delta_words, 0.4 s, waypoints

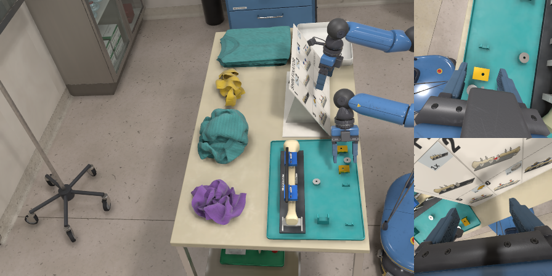R 243 1286 1483, -22 97 -6, 47 16 87, 94. L 271 1429 1194, -6 85 -53, -99 0 12, 59. Base. Camera 1504, -12 71 69, 99 17 0

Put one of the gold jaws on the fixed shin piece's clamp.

R right 0 L left 1 down 51 near 1 tipaway 0 B500500500
